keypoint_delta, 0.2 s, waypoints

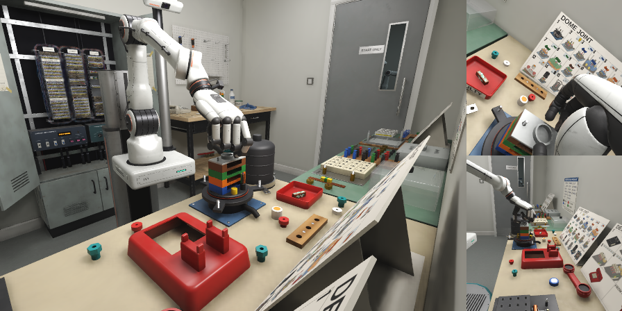R -14 203 669, 2 100 -2, 73 -3 -68, 26, tips 24 33 155, 23 99 157, 9 62 105, -14 57 92, -30 55 83. Base. Camera 361, 0 29 96, 100 -1 0

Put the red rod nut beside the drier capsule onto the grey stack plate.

R501480499504499496498499503t500503500i500497500m500500500r500500501l501501501
